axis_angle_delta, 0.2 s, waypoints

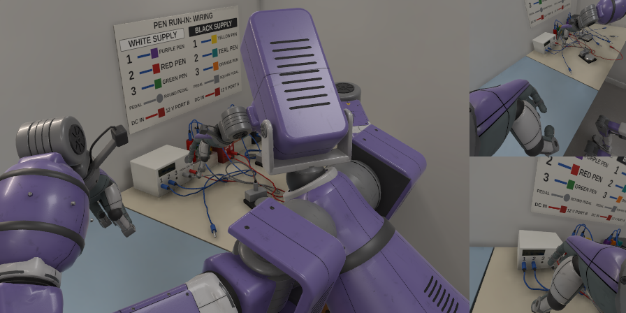R 611 -230 924, 32 24 -92, 84 -52 15, 47, tips 15 4 124, 15 88 125, 7 44 74, -10 40 66. L 328 232 1052, -39 -19 -90, -82 52 24, 15, tips 17 -26 107, 17 -68 108, 6 -44 74, -10 -40 66. Base. Camera -209 622 1456, 57 -72 -40, -80 -60 -5

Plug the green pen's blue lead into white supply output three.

right position: -1.5 1.5 0.0; rotation: 0.25 -0.01 0.97 14.5; gripper: 3.0; thumb: 0.0 1.4 0.0; index: 0.0 -1.2 0.0; middle: 0.0 0.0 -0.1; ring: 0.0 0.0 0.0
left position: 0.0 0.0 0.0; gripper: 1.5; thumb: 0.0 0.0 0.0; index: 0.0 0.0 0.0; middle: 0.0 0.0 0.0; ring: 0.0 0.0 0.0
base: 0.0 0.0 0.0
